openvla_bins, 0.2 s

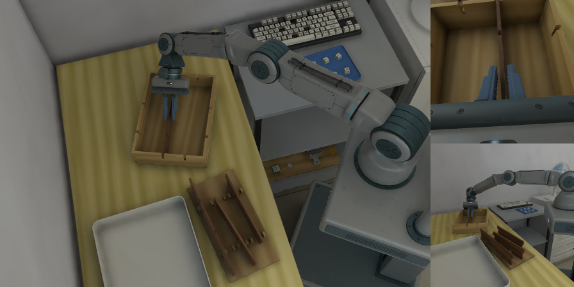R -144 -88 1641, -5 97 24, -99 -8 9, 14. Camera 1451, -5 -48 -87

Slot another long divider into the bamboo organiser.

127 123 118 128 128 128 33
